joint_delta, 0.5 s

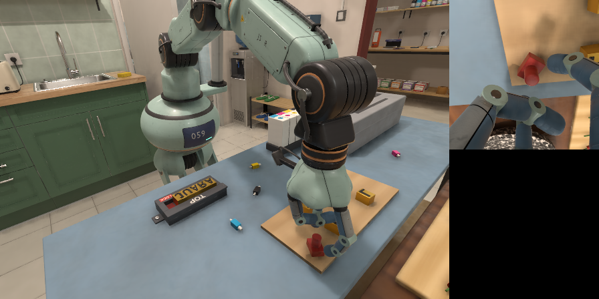R joints 12 62 49 2 62 -67, 649 -136 49, 0 1 -100, 59 81 1, 49, tips 0 29 102, 30 17 146, -30 17 147. Torso joints 282. Base. Camera 802 -419 371, -73 52 -45, 61 79 -7

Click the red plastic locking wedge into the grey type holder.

R500504501500494500500t500500500i500500500m500500500 B500500500
